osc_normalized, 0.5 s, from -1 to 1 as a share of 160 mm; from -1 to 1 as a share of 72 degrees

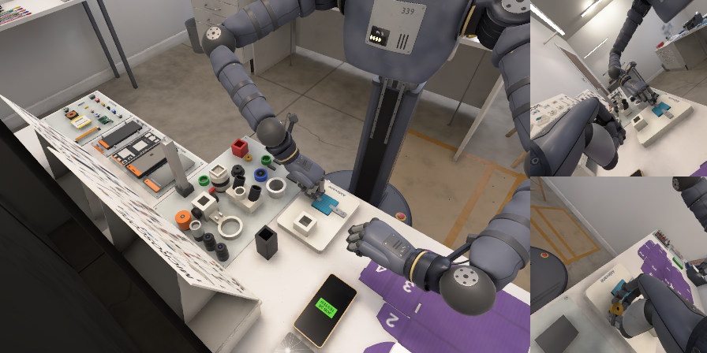R 435 -33 40, 0 0 -100, -19 98 0, 13, tips 15 31 124, 23 60 125, 1 57 124, -10 43 56, -22 42 51. L 571 167 147, -11 -49 -87, 18 85 -50, 0, tips 21 -44 80, 18 -47 124, 6 -44 74, -10 -40 66, -22 -39 60. Base. Camera 942 232 754, -50 -42 -75, -59 80 -5

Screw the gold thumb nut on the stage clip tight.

[0.003, -0.003, -0.005, -0.005, 0.004, -0.224, 1.00, -0.014, -0.039, 0.027, 0.008, 0.012, 0.009, 0.001, 0.020, 0.017, -0.006, 0.005, -0.005, -0.004, 0.011, -0.008, 0.000, 0.000, 0.000, 0.000, 0.000, 0.000, 1.00, 0.000, 0.000, 0.000, 0.000, 0.000, 0.000, 0.000, 0.000, 0.000, 0.000, 0.000, 0.000, 0.000, 0.000, 0.000, 0.000, 0.000, 0.000]
